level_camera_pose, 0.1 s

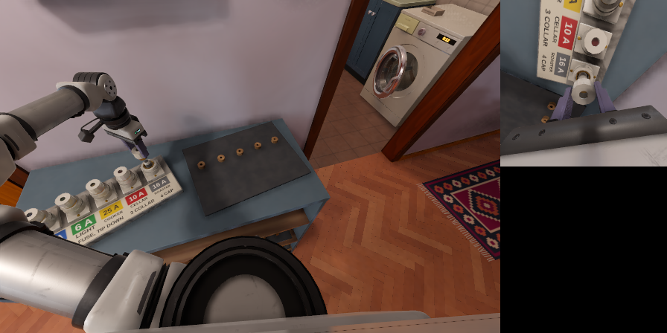R -358 487 423, 0 100 -1, -91 1 41, 39. Base. Camera 1423, 0 80 60, 100 0 0
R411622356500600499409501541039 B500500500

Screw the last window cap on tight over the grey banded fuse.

R411624356500600499407501536030
